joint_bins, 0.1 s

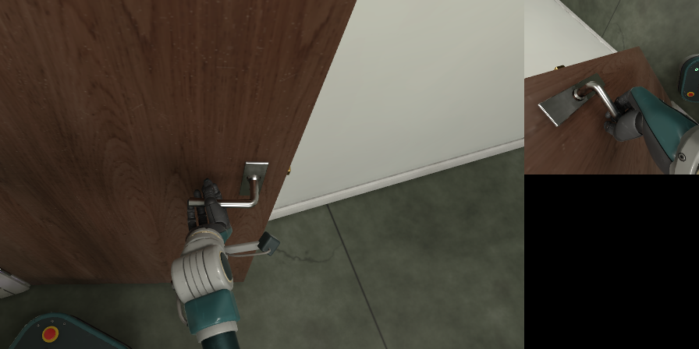R joints 75 89 -79 132 -112 43 5, 503 -227 1009, 78 61 -14, 6 -28 -96, 5, tips 15 38 124, 21 57 125, 4 57 125, -12 57 121, -28 59 109. Torso joints 654. Camera 217 -373 1786, 42 9 -90, 44 -89 12

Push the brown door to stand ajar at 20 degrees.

128 133 129 131 132 127 128 15 128 128 128 128 128 128 128 128 128 128 128 128 128 128 128 128
